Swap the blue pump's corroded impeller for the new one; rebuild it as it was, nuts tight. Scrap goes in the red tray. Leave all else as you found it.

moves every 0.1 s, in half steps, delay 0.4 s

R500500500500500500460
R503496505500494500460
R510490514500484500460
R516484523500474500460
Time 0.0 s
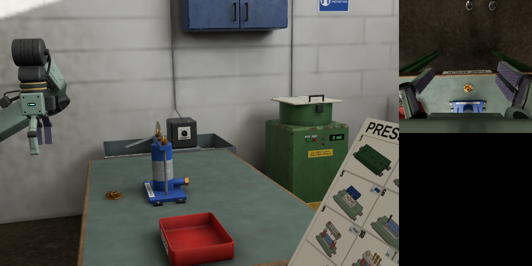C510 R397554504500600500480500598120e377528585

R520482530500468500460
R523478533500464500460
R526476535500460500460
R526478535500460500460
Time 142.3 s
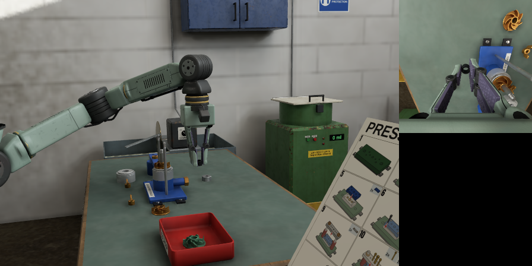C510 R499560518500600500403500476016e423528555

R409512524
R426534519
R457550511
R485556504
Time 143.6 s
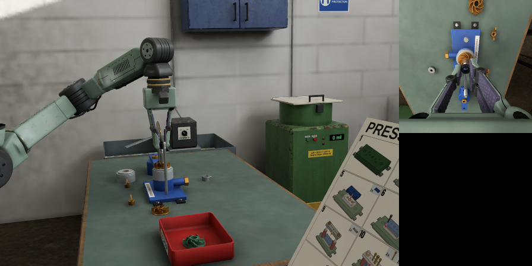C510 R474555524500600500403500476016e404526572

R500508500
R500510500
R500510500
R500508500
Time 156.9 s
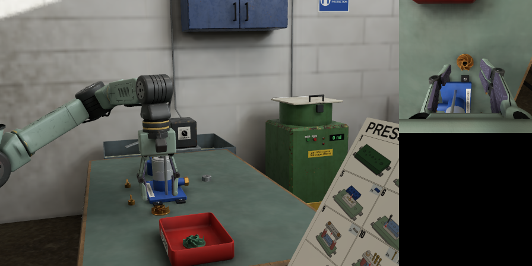C510 R475581486500600500403500477062e422530558

R500500500
R500500500500500500460
R500498500500500500460
R500500500500500500460
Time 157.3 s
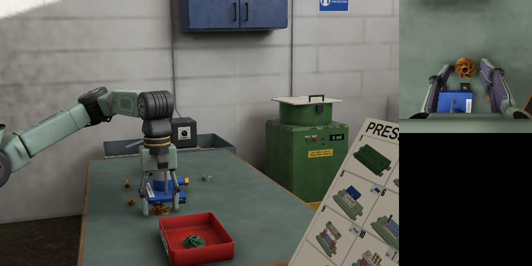C510 R475587486500600500403500476062e422532559

R500500500500500500460
R500500500500500500460
R500500500500500500490
R500500500500500500490
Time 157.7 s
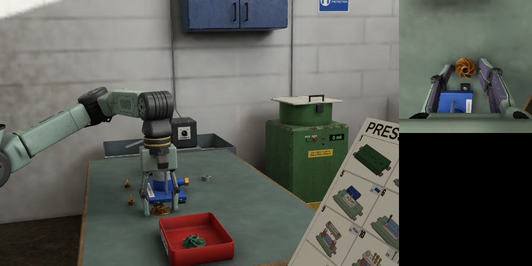C510 R475587486500600500403500476050e422532559

R500500500500500500490
hold
hold
R500472500
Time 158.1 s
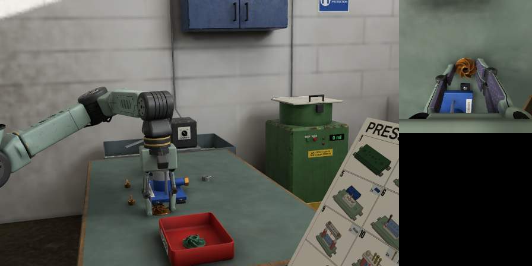C510 R475587486500600500403500476044e422532559

R500440500
R500410500
R500396500
R500390500
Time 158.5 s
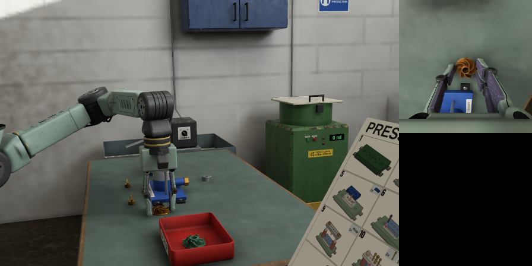C510 R475585486500600500403500476044e422531559

R500392506
R497398530
R498414554
R496442582
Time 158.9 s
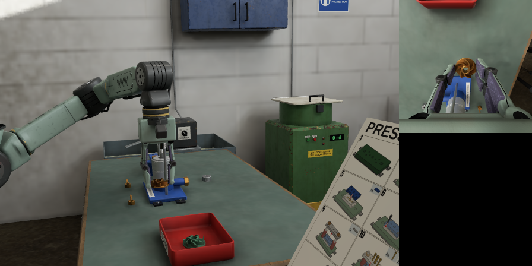C510 R475564486500600500403500476044e420523555

R497472598
R498488610
R497500606
R496518594
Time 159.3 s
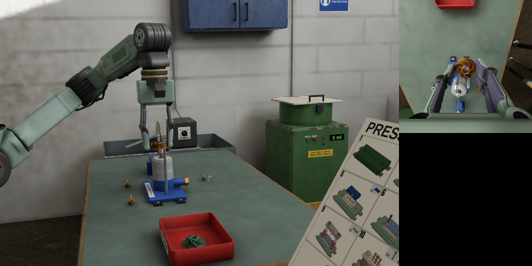C510 R474545497500600499403500476044e414517556

R498536571
R500548539
R499552513
R500532500
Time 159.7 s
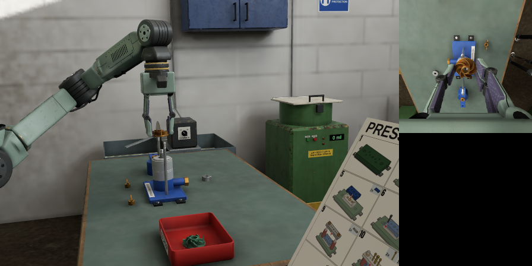C510 R474545519500600499403500476044e406520567

hold
hold
hold
R500502500
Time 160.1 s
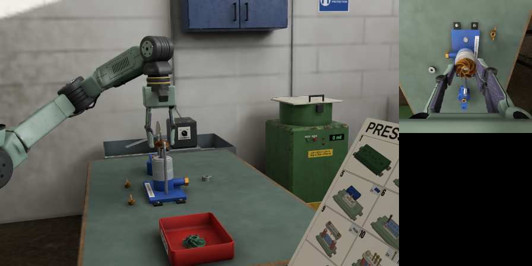C510 R474555524500600500403500476044e403525572

R500506500
R500510500
R500512500
R500510500
R500510500
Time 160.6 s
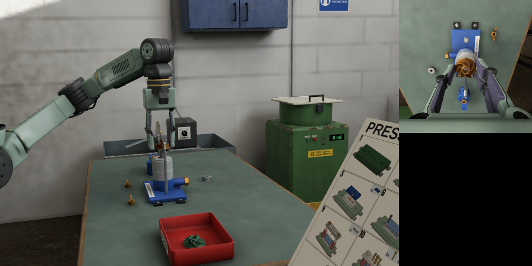C510 R474555524500600500403500476044e403526572

R500510500
R500512500
R500512500
R500510500
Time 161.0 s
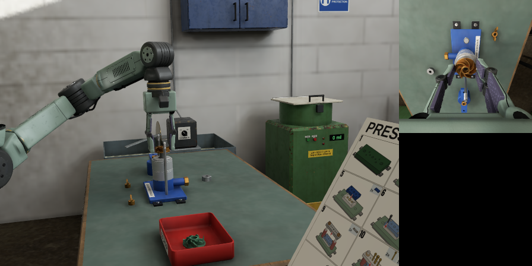C510 R474558524500600500403500476044e403527573

R500508500
R500510500
R500508500
R500504500
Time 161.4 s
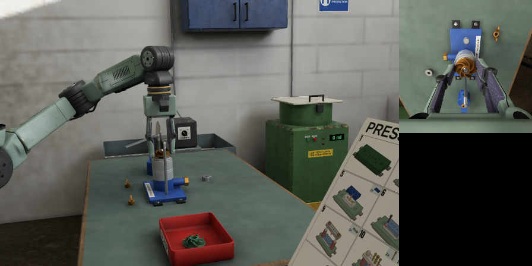C510 R474560524500600500403500476044e403528573

R500500500
hold
hold
hold
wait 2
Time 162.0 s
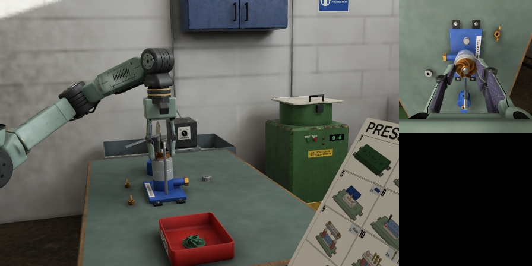C510 R474561524500600500403500476044e403528574

R500500500500500500516
hold
hold
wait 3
R500488500
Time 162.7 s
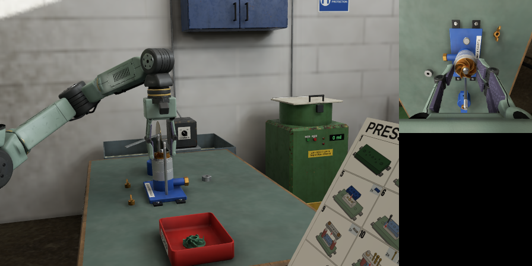C510 R474561524500600500403500476056e403528574

R500462500
R505438503500498500484
R516422514500488500500
R537430530500474500500
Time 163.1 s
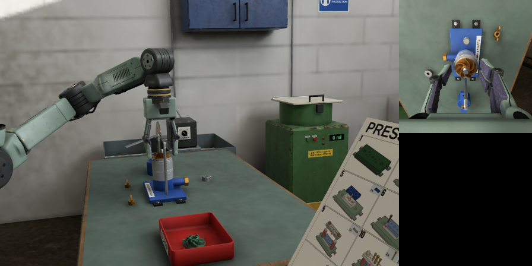C510 R474560524500600500403500476060e403528573

R560462548502456499500
R576490563502442499500
R582502568500438500500
R579512566502436499500
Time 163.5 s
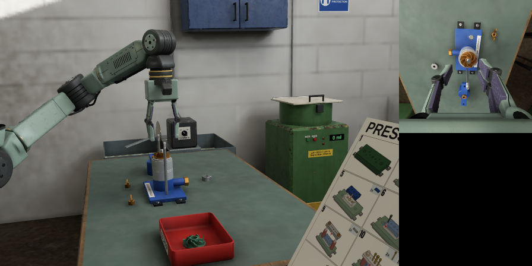C510 R477546527500600499406500467048e405521568

R576528563501430498500
R568554555501428498500
R545580538501438498500
R526598522502448499500
